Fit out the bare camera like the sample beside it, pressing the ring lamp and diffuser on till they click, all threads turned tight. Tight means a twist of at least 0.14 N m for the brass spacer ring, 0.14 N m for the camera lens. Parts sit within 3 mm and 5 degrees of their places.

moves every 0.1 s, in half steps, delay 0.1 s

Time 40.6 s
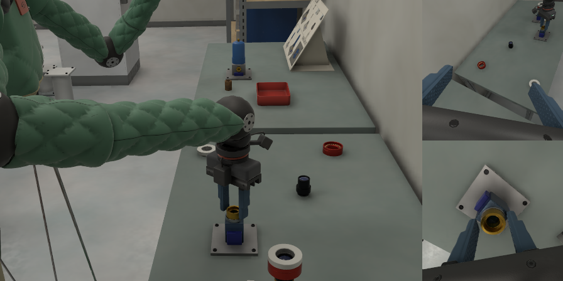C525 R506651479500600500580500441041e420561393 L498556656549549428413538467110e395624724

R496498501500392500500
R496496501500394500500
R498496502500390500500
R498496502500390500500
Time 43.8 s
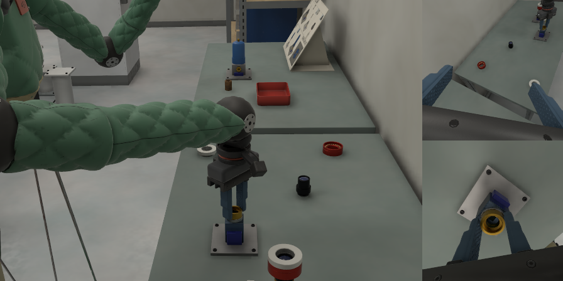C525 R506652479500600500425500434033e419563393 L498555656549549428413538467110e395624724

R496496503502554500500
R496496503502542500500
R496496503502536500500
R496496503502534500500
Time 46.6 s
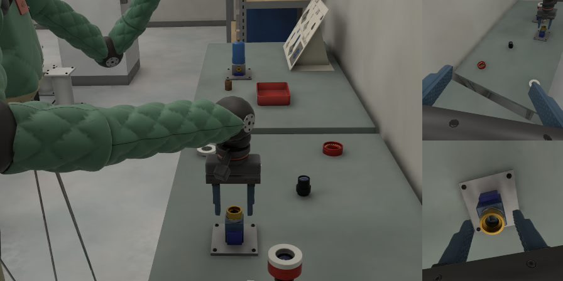C525 R506652479500600500400500506057e419564393 L498555656549549428413538467110e395624724

R498478502500496500500
R501462506500492498500
R519458525499480494500
R543466548500468488503
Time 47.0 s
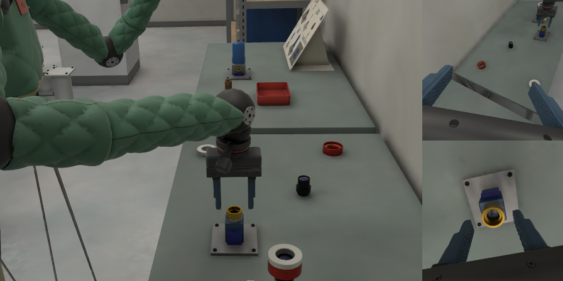C525 R507647480501600499400501502057e419562393 L498555656549549428413538467110e395624724

R563480569498452482500
R574492581495438476504
R577498584490430471500
R577500584485428468500
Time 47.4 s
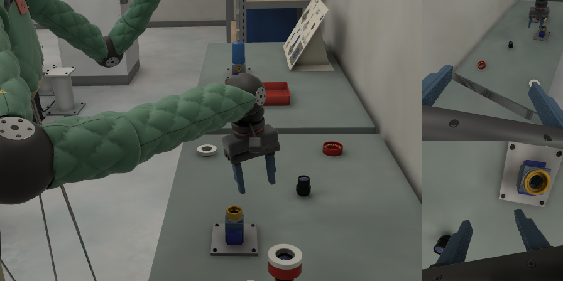C525 R522644495515599500408514463061e427576400 L499556656549549428413537467110e395624724

R574502583483430469500
R570502580482436471500e557550558
R566502574482444473500
R558502566483456477503
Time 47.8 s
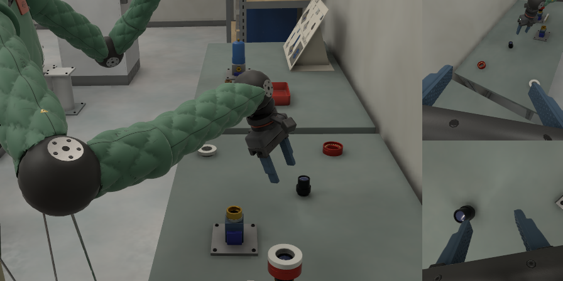C525 R538645512536593501443523421061e438589411 L498555656549549428413538467110e395624724

R547500551486470482500
R538500543491478488500
R527498531494484491500
R515496521495490495500
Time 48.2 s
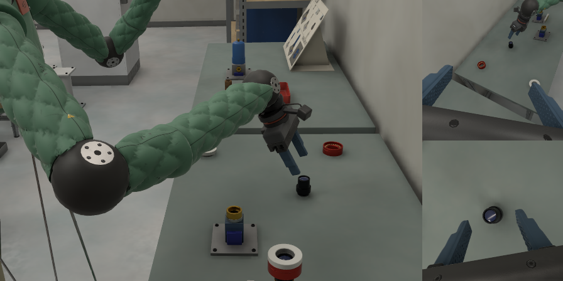C525 R549646523545589502464520409064e446595420 L498556656549549428413538467110e395624724

R506494511
hold
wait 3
R498498500
hold
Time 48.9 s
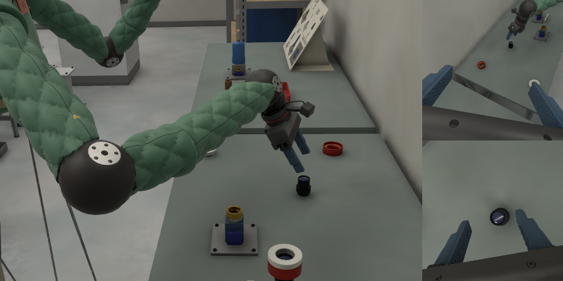C525 R551646525547588502467519408064e449596423 L498555656549549428413538467110e395624724

R498498500
hold
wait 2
R499510504500500508500
R499526506500500518500
